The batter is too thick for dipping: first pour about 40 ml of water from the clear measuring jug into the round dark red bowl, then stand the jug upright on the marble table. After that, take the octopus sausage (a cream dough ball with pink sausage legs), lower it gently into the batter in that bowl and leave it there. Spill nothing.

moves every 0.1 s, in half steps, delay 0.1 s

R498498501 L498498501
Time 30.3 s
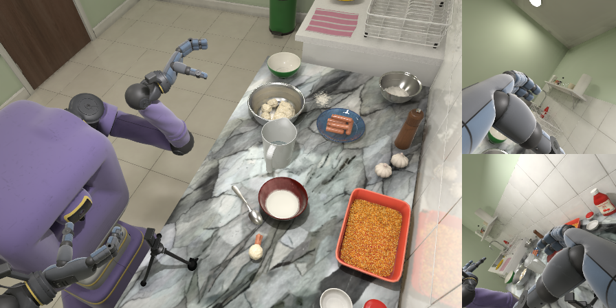C551 R418648328513507599598512486083t517489604i526592607m507592607e361712273 L472632445600505503502532405082t517511604i526408607m507408607e440711440

R496492502e493492494 L496492502e491504473
R494476502e483470485 L494476502e477500434
R492460501499500498500e474450485 L493460503499500498500e463484411
R492448501e475440487 L493450503e457468407
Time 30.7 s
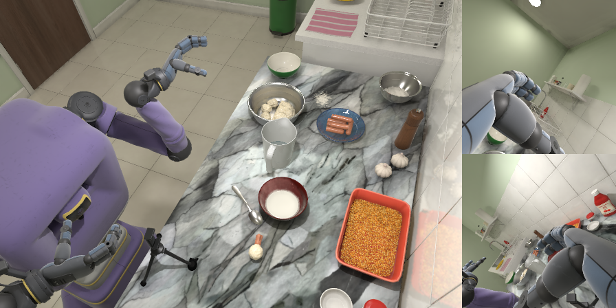C551 R417643328513507599598512486083t517489604i526592607m507592607e358705271 L471627445600504503501532405082t517511604i526408607m507408607e436708428

R496444502e480436489 L496446502e460456413
R500450500e484442493 L500452500e461456432
R501458502e484450498 L500458500e461458447
R501464502e482454499 L501464502e458460450
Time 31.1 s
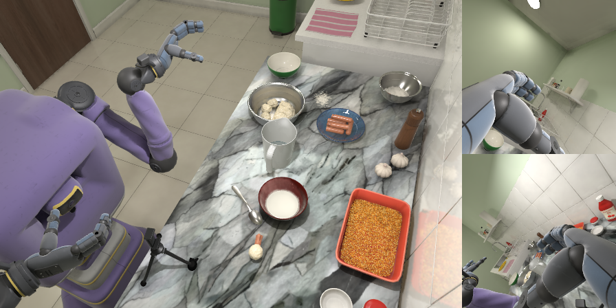C551 R417632328513507599598512486083t517489604i526592607m507592607e354692269 L471617445600504503501532405082t517511604i526408607m507408607e428698413

R500468500e480458498 L501468502e453460448
R502482499e480470498 L500482500501500502500e451470449
L502494499e467484462
R500498500501500502500
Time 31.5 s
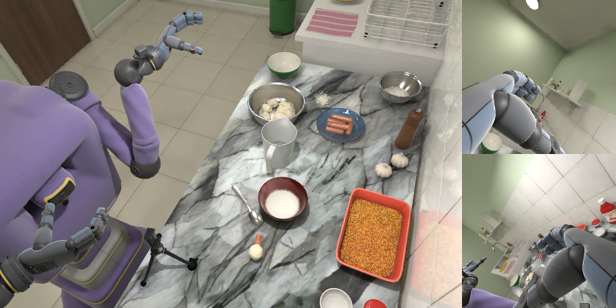C551 R417628328513507599598512486083t517489604i526592607m507592607e350686269 L471613445600505503501532405082t517511604i526408607m507408607e419692402

hold
L497496503
hold
L498500501497500499500t500489501i500512500m500512500
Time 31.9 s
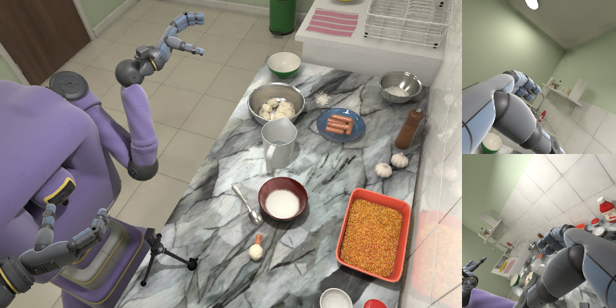C551 R418628327513507599598513486083t517489604i526592607m507592607e350686268 L472613445600505503501532405082t517511604i526408607m507408607e419692402

L505508496496502502500e499510509
L515522489494506502500t500486501i500511500m500511500e501522523
L524536486491510504500t500488500i500511500m500511500e502532536
L535552479486514508500t500488500i500512500m500512500e500540548
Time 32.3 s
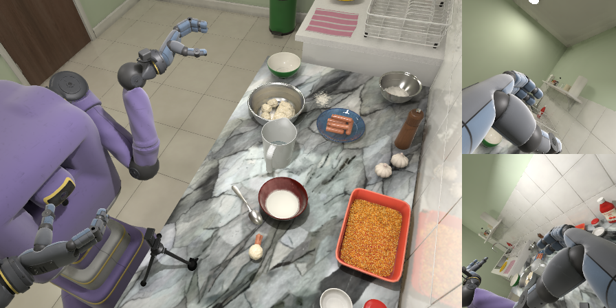C551 R418628327513507599598513486083t517489604i526592607m507592607e350686268 L475618442600507498497528404058t517496606i526422607m507422607e419696406

L542564472482516509500t500488500i500512500m500512500e498546559
L542572472482516509500t500489500i500512500m500512500e493550568
L539578475486514508500t500498500i500502500m500501500e489552574
L533582480487512505500t501489498i500508498m500504499e483552580
